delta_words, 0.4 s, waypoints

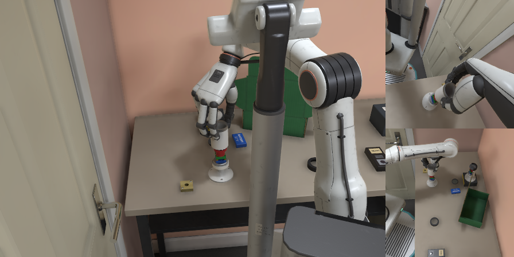R 48 667 986, 1 100 0, -67 0 -74, 45, tips 22 32 177, 34 97 178, 9 99 178, -15 61 80, -31 59 73. Base. Camera 854, -3 56 83, 100 5 0

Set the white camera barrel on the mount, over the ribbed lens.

R down 9 away 1 close 15t502523495i498489497m500487496r500500500l501499500
